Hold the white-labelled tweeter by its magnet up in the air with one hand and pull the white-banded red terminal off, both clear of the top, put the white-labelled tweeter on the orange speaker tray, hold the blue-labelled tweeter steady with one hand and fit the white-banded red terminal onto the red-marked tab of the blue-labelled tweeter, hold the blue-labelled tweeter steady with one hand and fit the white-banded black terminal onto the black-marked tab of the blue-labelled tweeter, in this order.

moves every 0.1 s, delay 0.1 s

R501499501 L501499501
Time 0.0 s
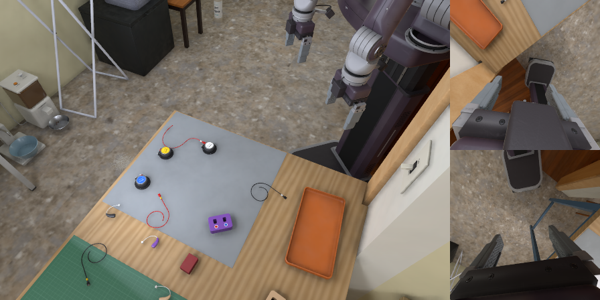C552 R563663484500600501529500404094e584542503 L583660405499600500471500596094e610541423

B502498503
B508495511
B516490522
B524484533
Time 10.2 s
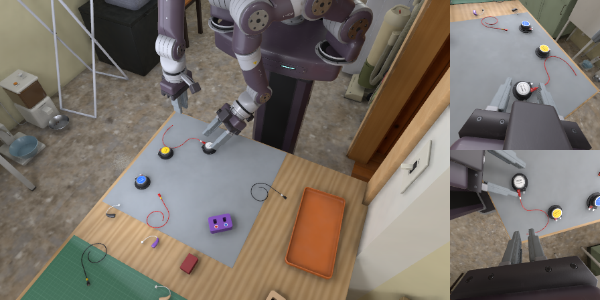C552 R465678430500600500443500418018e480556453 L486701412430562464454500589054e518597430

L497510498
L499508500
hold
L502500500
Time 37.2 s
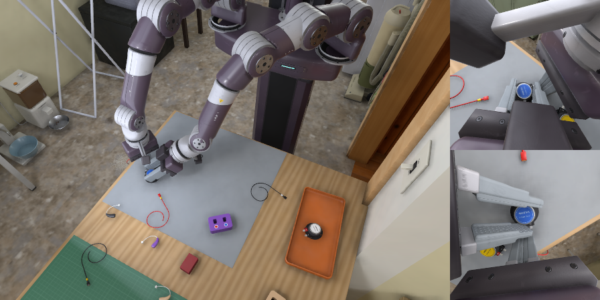C552 R436710396500600501418501443003e462599432 L439704384422562488486501599035e521614412

R499499503 L502499501
hold
R499499503501500501500
L503500500
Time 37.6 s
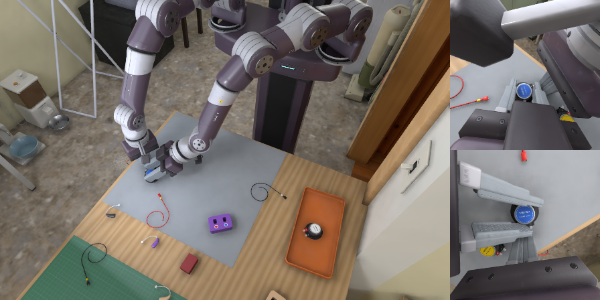C552 R436710396500600500418501442003e462599433 L439704384422561489486500599035e521614412

hold
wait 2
R499500502501501501510
R499500502501501501506
hold
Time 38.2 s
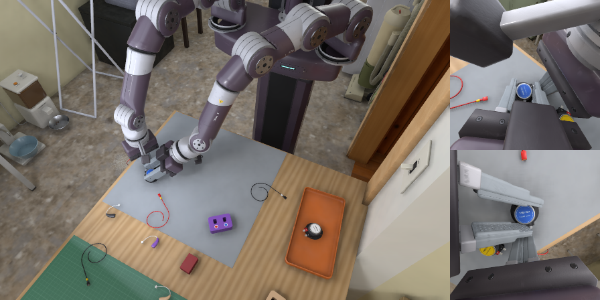C552 R436710397500600501418500443013e462599433 L439704384422561489487500599035e521614412

R501499501500500500500
R501497501
R501495501
R500493502
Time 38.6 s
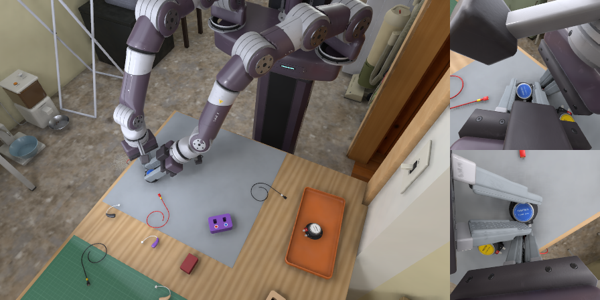C552 R435709397500600501418500443009e462598433 L439704384422561489487500599035e521614412

R499490503
R499489503 L502500500500500500508
R499491504
R499493504 L502500500501500500518
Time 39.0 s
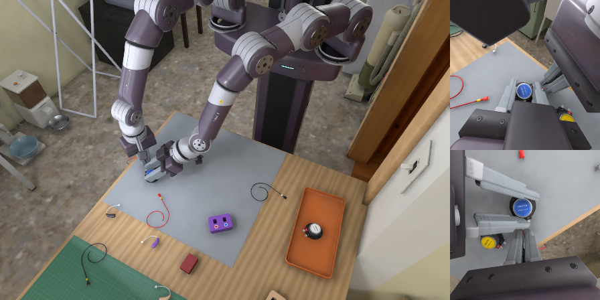C552 R435706398500600501418500443009e461594434 L439704384422561489487501599035e521614412

R498492503
R499492504 L501496501500500500503
R499493505 L501493501
R499493505 L504488502
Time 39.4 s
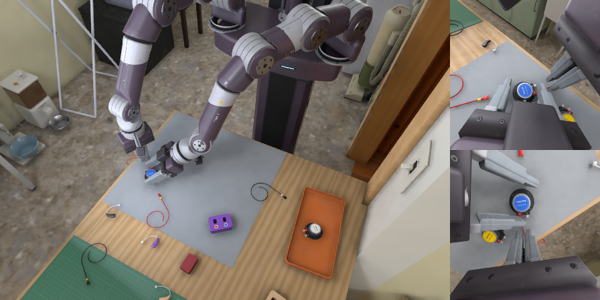C552 R434703400500600501418501443009e461592436 L439704384422562490487500599056e521613412

R499493504 L511485504
R501493503 L522484507500501500500
R506493502 L537488511500502500500
R518494498500499500505 L548492515500503500500
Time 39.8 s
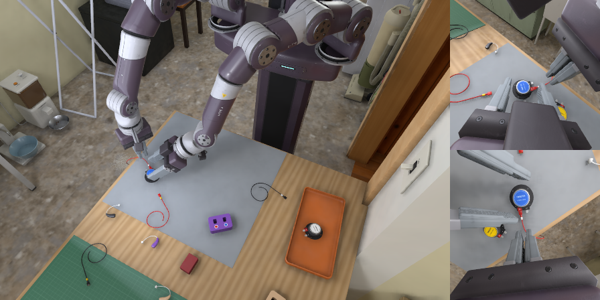C552 R433700401500600501418501443009e461589437 L446698386422562490488500599056e524602411

R533496493500498500500 L555495517500503500500
R547498488500498500500e512497495 L558496518500503501500e514482488
R557499485500498500500 L558497518501503501500
R561500483500497501500 L558498518501503500500
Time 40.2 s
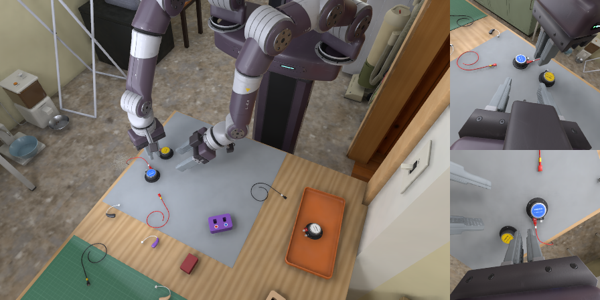C552 R449699397500600501419501441014e472586432 L471696393421562493491501600056e531593406

R562501483500497500500 L558498518500503500500
R562499483499497499500 L558497519500503500500
R562499484 L558497519501503500500
R562500484500498499503 L557498519501503501500
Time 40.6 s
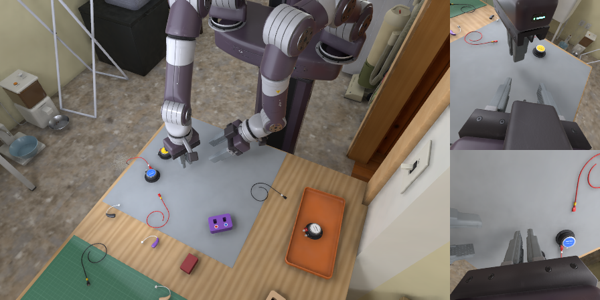C552 R476699389499600500422500437014e489585427 L496696400422562496495500600056e542591399

R562500483500497499500 L557498519500503501500
R562500483499497499504 L556497518
R562500484499497499500 L553498517500502500500
R562500483500497499500 L543498515501503500500
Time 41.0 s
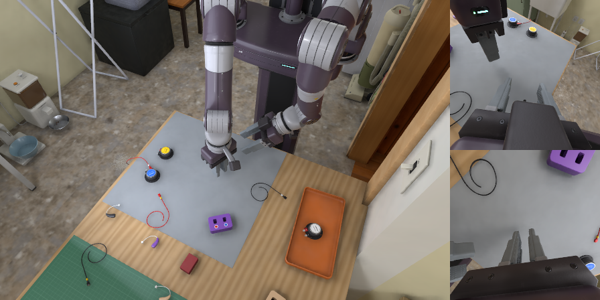C552 R503700381499600500425500434019e507588424 L522695408421562499499501600056e562594388

R561500483500497499500 L529498511
R559500483499498499503 L516499507500501500500
R557501485499498499500
R549504488499498498500 L500499502
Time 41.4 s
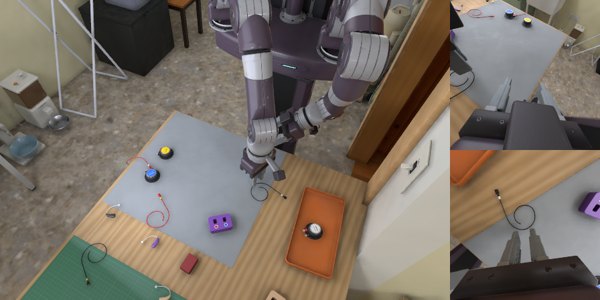C552 R530700373499600501427500432022e522597423 L533694411421562501501500600056e574596385

R535509491499498498500
R521511494
R509510498
R502507500
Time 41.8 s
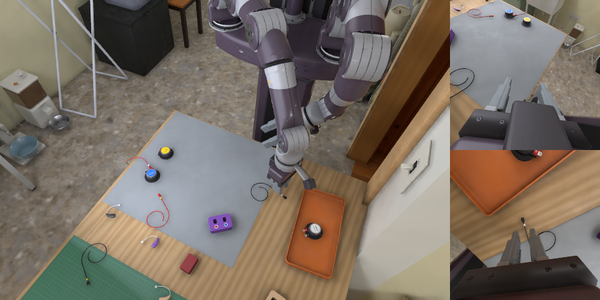C552 R543704369500600500429500430022e528605422 L533694411421562501501500600056e574595385

hold
R499500501500500500500
hold
hold
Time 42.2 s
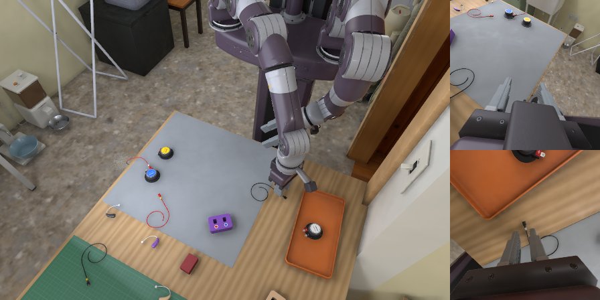C552 R543706368500600500429500430022e528607422 L533694411421562501501500600056e574595385

hold
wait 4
R499498502 L499500501
hold
R499499502
